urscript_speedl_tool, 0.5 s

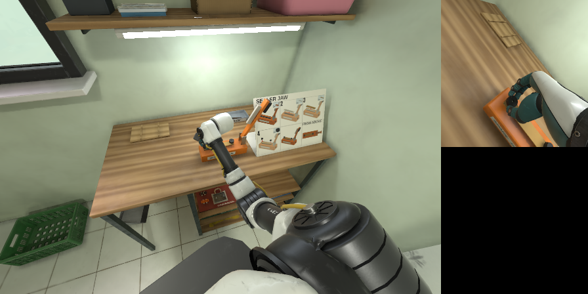R -66 567 539, -1 100 0, -62 0 78, 19, tips 14 30 124, 24 63 126, 6 64 125, -10 40 58, -21 39 53. Base. Head -34 45. Camera 1449, 1 73 68, 100 -2 0

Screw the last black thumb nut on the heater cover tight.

speedl(in_tool([0.000, -0.002, 0.000, 0.01, 0.01, 1.16]), a=5)
rq_move(241)
set_thumb([-0.002, -0.025, 0.008])
set_index([0.001, 0.010, 0.004])
set_middle([0.001, 0.009, 0.003])
set_ring([-0.002, 0.001, -0.001])
set_little([-0.001, 0.002, 0.000])
set_base([0.000, 0.000, 0.000])
set_head([0.00, 0.00])
